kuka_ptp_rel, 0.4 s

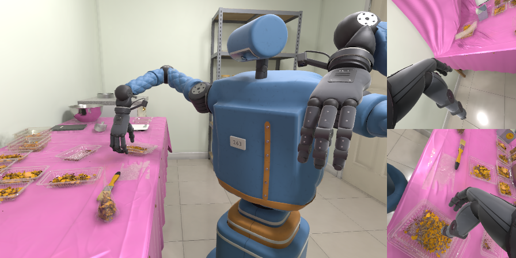R joints 62 117 -59 126 103 -60 -13, 335 -492 50, -37 -17 -91, 83 38 -41, 55, tips 17 10 123, 27 83 125, 6 80 125, -16 81 121. L joints 94 55 -36 137 79 -115 67, 459 250 224, 0 0 -100, -100 0 0, 96, tips 17 13 122, 29 -106 123, 6 -107 125, -18 -107 121. Torso joints 169. Camera 879 317 335, -75 -62 -22, -64 77 1

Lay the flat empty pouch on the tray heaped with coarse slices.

R: PTP_REL {A1 2.78, A2 0.04, A3 5.75, A4 1.55, A5 4.65, A6 -3.50, A7 -1.42}
R: GRIP(92.9)
R: SET_thumb({thumb_x -0.1, thumb_y -10.7, thumb_z 0.2})
R: SET_index({index_x 0.4, index_y 11.9, index_z 0.9})
R: SET_middle({middle_x 0.0, middle_y 14.9, middle_z 0.2})
R: SET_ring({ring_x -1.4, ring_y 15.1, ring_z -0.6})
